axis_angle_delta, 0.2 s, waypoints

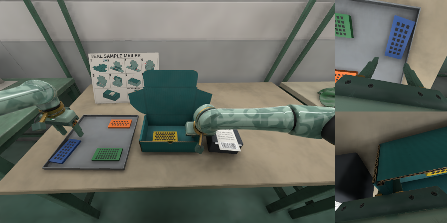R 554 -127 823, 41 0 -91, 1 100 0, 9. L 540 423 856, 0 0 -100, 11 99 0, 69. Base. Head 0 41. Camera 193 0 1282, 76 0 -65, 0 -100 0

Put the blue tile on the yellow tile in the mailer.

right position: 0.1 -0.1 -0.4; rotation: 0.08 -0.99 -0.07 1.2; gripper: 0.0
left position: 0.5 0.0 -2.5; rotation: 0.00 0.01 1.00 5.5
head: -0.2 0.1
